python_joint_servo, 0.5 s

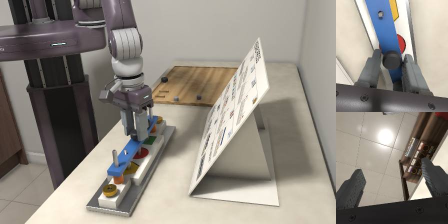R joints -16 -14 39 108 0 46 16, 332 -110 310, 0 0 -100, 0 100 0, 94. L joints 9 42 31 79 -1 28 119, 478 256 95, -1 1 -100, -79 -61 1, 37. Torso joints 840. Base. Camera 1166 206 465, -89 17 -42, 22 97 -6
right.servo_j([-0.283, -0.238, 0.681, 1.888, -0.001, 0.810, 0.284])
right.gripper.move(0.094)
left.servo_j([0.154, 0.735, 0.546, 1.381, -0.015, 0.488, 2.082])
left.gripper.move(0.037)
torso.move(0.840)
base.move(0.000, 0.000, 0.000)

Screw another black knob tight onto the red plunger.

left.servo_j([0.158, 0.730, 0.550, 1.380, -0.005, 0.489, 2.885])
left.gripper.move(0.004)
